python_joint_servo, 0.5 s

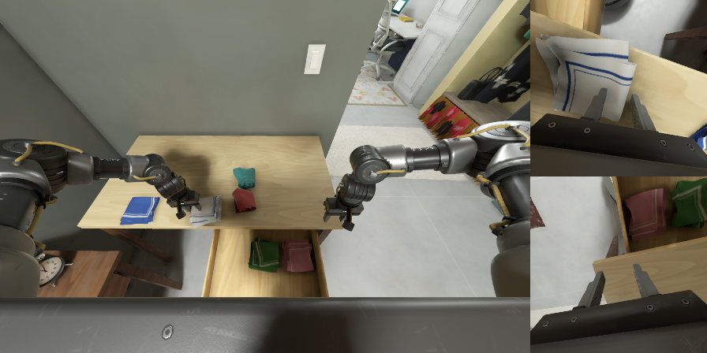R joints 84 39 -113 119 -68 -17 -12, 408 -258 882, 0 0 -100, 0 100 0, 50. L joints 79 41 -120 94 -47 -13 -35, 495 317 798, 9 -6 -99, -7 100 -6, 41. Torso joints 815. Base. Head 0 52. Camera 125 0 1503, 61 0 -79, 0 -100 0
right.servo_j([1.468, 0.674, -1.975, 2.079, -1.188, -0.296, -0.209])
right.gripper.move(0.050)
left.servo_j([1.371, 0.712, -2.095, 1.638, -0.821, -0.225, -0.612])
left.gripper.move(0.041)
torso.move(0.815)
base.move(0.000, 0.000, 0.000)
head.move(0.000, 0.909)

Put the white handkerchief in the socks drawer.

right.servo_j([1.467, 0.675, -1.975, 2.076, -1.187, -0.294, -0.213])
left.servo_j([1.356, 0.703, -2.092, 1.624, -0.808, -0.229, -0.618])
left.gripper.move(0.027)
